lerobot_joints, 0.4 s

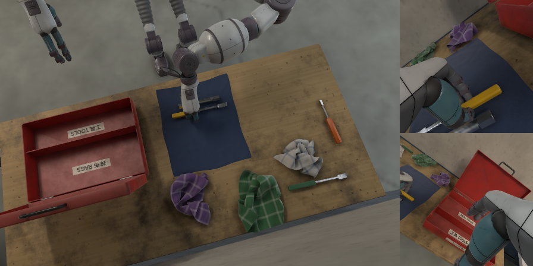R joints 55 104 19 126 -79 83 -140, 524 -399 1171, 0 0 -100, 100 0 0, 119, tips 21 -14 152, 30 130 154, 6 130 155. L joints 118 29 -86 106 48 -82 75, 776 -46 823, 0 0 -100, -100 9 0, 15, tips 21 -38 153, 30 -73 155, 5 -73 155. Torso joints 282. Base. Camera 1243 -107 2020, -29 6 -96, 31 95 -4
{"right_j1.pos": 54.9, "right_j2.pos": 103.5, "right_j3.pos": 18.9, "right_j4.pos": 126.2, "right_j5.pos": -79.4, "right_j6.pos": 82.7, "right_j7.pos": -140.2, "right_grip.pos": 100, "right_thumb_x.pos": 21.3, "right_thumb_y.pos": -13.5, "right_thumb_z.pos": 151.9, "right_index_x.pos": 30.0, "right_index_y.pos": 129.6, "right_index_z.pos": 153.6, "right_middle_x.pos": 5.7, "right_middle_y.pos": 130.2, "right_middle_z.pos": 154.5, "left_j1.pos": 118.1, "left_j2.pos": 28.5, "left_j3.pos": -85.7, "left_j4.pos": 106.5, "left_j5.pos": 47.8, "left_j6.pos": -81.6, "left_j7.pos": 74.5, "left_grip.pos": 13, "left_thumb_x.pos": 21.4, "left_thumb_y.pos": -37.6, "left_thumb_z.pos": 152.8, "left_index_x.pos": 30.0, "left_index_y.pos": -72.6, "left_index_z.pos": 154.8, "left_middle_x.pos": 5.4, "left_middle_y.pos": -73.2, "left_middle_z.pos": 154.5, "t1.pos": 281.8, "forward.pos": 0.0, "left.pos": 0.0, "turn_left.pos": 0.0}

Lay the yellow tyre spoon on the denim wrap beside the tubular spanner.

{"right_j1.pos": 55.0, "right_j2.pos": 103.5, "right_j3.pos": 19.0, "right_j4.pos": 126.2, "right_j5.pos": -79.4, "right_j6.pos": 82.7, "right_j7.pos": -140.1, "right_grip.pos": 100, "right_thumb_x.pos": 21.2, "right_thumb_y.pos": -13.5, "right_thumb_z.pos": 151.9, "right_index_x.pos": 30.0, "right_index_y.pos": 129.5, "right_index_z.pos": 153.6, "right_middle_x.pos": 5.7, "right_middle_y.pos": 130.2, "right_middle_z.pos": 154.5, "left_j1.pos": 118.1, "left_j2.pos": 28.5, "left_j3.pos": -85.7, "left_j4.pos": 106.5, "left_j5.pos": 47.8, "left_j6.pos": -81.6, "left_j7.pos": 74.5, "left_grip.pos": 15, "left_thumb_x.pos": 21.4, "left_thumb_y.pos": -36.6, "left_thumb_z.pos": 152.8, "left_index_x.pos": 30.0, "left_index_y.pos": -73.6, "left_index_z.pos": 154.8, "left_middle_x.pos": 5.4, "left_middle_y.pos": -74.2, "left_middle_z.pos": 154.5, "t1.pos": 281.8, "forward.pos": 0.1, "left.pos": -0.1, "turn_left.pos": 0.0}
